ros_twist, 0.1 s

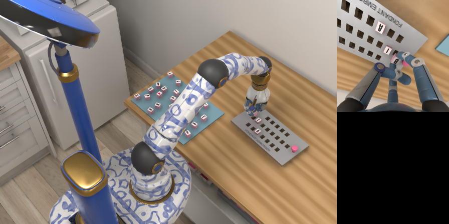R 609 -4 64, 0 -3 -100, 8 100 -3, 29, tips 0 29 102, 16 11 151, -17 10 151. Base. Camera -415 -717 1513, 40 50 -76, 75 -66 -5

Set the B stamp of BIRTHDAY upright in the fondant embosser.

twist: {linear: {x: 0.000, y: -0.004, z: -0.021}, angular: {x: 0.03, y: 0.09, z: 0.09}}
gripper: {position: 0.014}
thumb: {thumb_x: 0.000, thumb_y: 0.000, thumb_z: 0.000}
index: {index_x: 0.000, index_y: 0.000, index_z: 0.000}
middle: {middle_x: 0.000, middle_y: 0.000, middle_z: 0.000}
cmd_vel: {linear: {x: 0.000, y: 0.000}, angular: {z: 0.00}}
